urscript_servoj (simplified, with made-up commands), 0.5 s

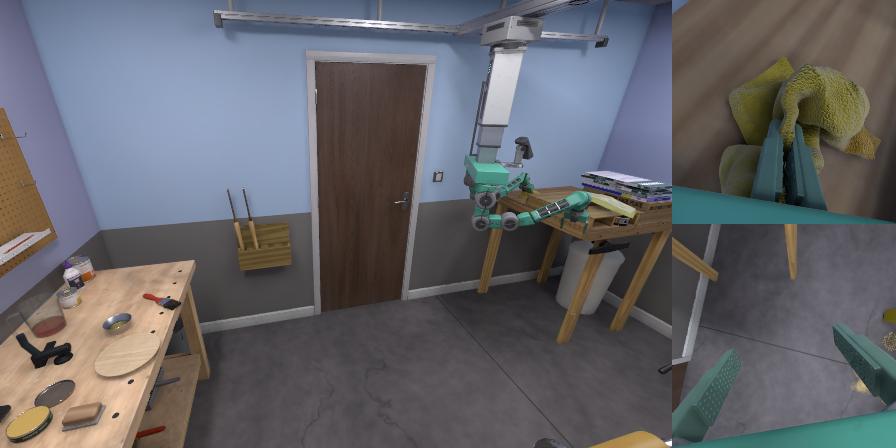R joints 6 0 86 41 141 150 -113, 540 -207 1239, 22 33 -92, 84 -54 1, 104. L joints 41 33 37 42 151 84 -17, 573 759 1178, 45 50 -74, 74 -67 0, 5. Torso joints 419. Base. Camera -441 -2218 1989, -25 88 -40, 96 27 0
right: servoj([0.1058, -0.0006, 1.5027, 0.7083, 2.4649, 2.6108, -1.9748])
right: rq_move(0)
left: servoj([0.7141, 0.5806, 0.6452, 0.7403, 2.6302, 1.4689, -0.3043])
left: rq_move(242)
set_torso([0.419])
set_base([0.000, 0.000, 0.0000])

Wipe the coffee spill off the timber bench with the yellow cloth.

left: servoj([0.7128, 0.5913, 0.6520, 0.7373, 2.6193, 1.4871, -0.3055])
left: rq_move(135)
set_base([0.000, 0.000, -0.0001])
